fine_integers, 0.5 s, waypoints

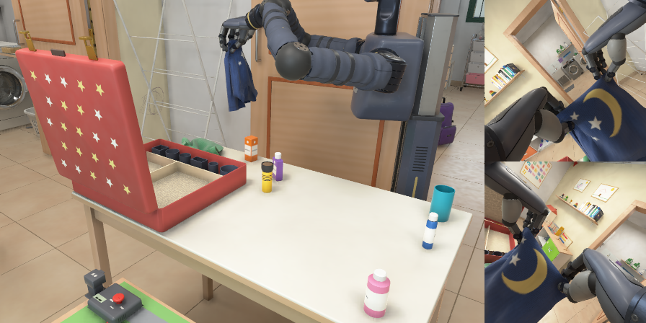R 572 -65 369, 41 18 -89, 81 37 45, 2, tips 13 35 124, 21 52 126, 4 52 128, -13 47 122, -27 49 109. L 571 68 369, 40 -19 -89, -81 38 -45, 0, tips 17 -33 124, 22 -51 126, 3 -46 125, -12 -47 122, -28 -49 109. Base. Camera 248 1464 533, 18 -91 -38, -98 -19 0
57196,-6514,36873,15315,23873,5612,159,1340,3540,12395,2074,5226,12614,411,5172,12813,-1267,4714,12188,-2710,4910,10947,57145,6807,36913,-15163,23992,-5633,0,1724,-3320,12384,2204,-5051,12576,268,-4552,12455,-1232,-4690,12156,-2759,-4859,10918,0,0,0

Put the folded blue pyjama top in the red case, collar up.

57564,-6569,36674,15262,24001,5559,13,1984,7310,10378,1906,2930,11444,556,3598,11841,-1256,4806,12166,-2706,4944,10945,57491,6786,36714,-15207,24090,-5520,0,2028,-7003,10566,1811,-2689,11386,528,-3761,11926,-1260,-4715,12170,-2732,-4905,10914,12348,-1,-3
